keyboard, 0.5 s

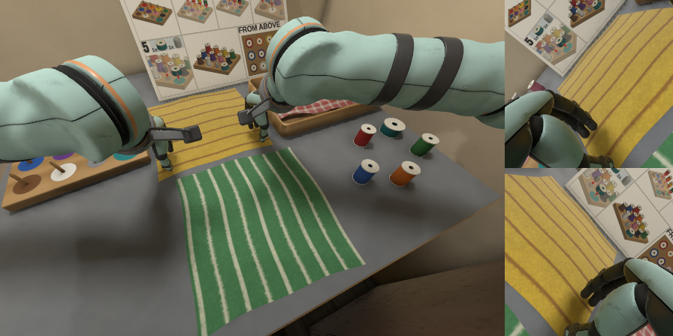R 11 284 315, 1 100 0, -40 0 92, 32, tips 12 17 105, 18 62 105, 3 62 105. L -162 284 241, 0 100 0, 32 0 -95, 33, tips 13 -17 104, 18 -62 105, 4 -62 105. Base. Head 0 28. Camera 315, 0 80 60, 100 0 0

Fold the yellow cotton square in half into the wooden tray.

R> a2 f13 w6 z4 thumb 0 -2 0 index 0 2 -1 middle 0 2 -1 L> a2 f12 w5 q1 z4 thumb 0 2 0 index 0 -2 -1 middle 0 -2 0
